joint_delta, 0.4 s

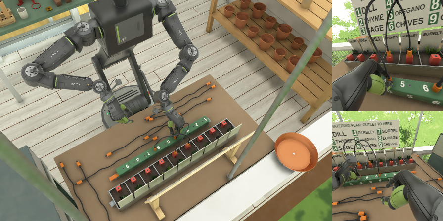R joints 82 76 -106 133 22 -47 125, 442 -213 955, 26 56 -79, 91 -42 1, 15, tips 15 26 125, 15 68 125, 7 43 74, -10 40 66, -21 40 59. L joints 63 5 -86 72 14 -73 118, 607 -54 858, 32 -31 -90, -84 -53 -12, 0, tips 17 -40 123, 15 -61 126, 6 -45 62, -10 -42 56, -22 -41 51. Torso joints 443. Base. Camera 1137 -503 2206, -43 31 -85, 55 83 3

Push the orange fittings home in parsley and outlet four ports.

R501500500500502500499499t500500500i500501500m500500500r500500500l500500500 L498499499501497498501500t500488496i502515496m500500500r500500500l500500500 B500500500
